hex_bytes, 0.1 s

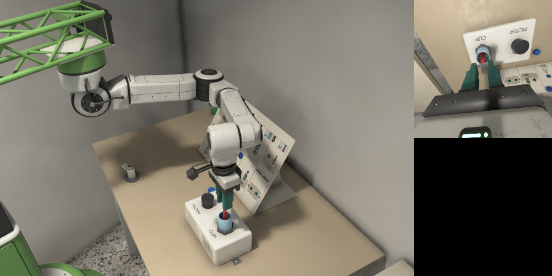R 13 798 773, 0 100 -1, -45 1 89, 24. Base. Camera 1758, -3 59 81, 100 5 0

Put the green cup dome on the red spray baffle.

800800800800800800BFC800800800
